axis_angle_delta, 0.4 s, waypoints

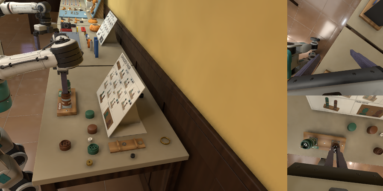R 370 -115 121, 0 0 -100, -34 -94 0, 11. L 420 300 183, 0 0 -100, 93 37 0, 128. Base. Camera 74 -1070 693, 56 65 -51, 79 -60 11

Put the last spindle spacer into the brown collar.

right gripper: 2.4
base: 0.0 0.0 0.0
